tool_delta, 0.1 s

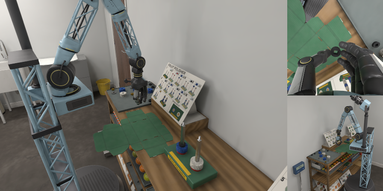R -58 604 1115, 0 100 0, 36 0 93, 28, tips 0 -24 175, 30 19 177, 0 27 179, -30 19 177. Base. Camera 740, -2 45 89, 100 5 0

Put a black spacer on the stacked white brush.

R463468482500500490485t500507498i500499500m500489497r500500500 B500500500
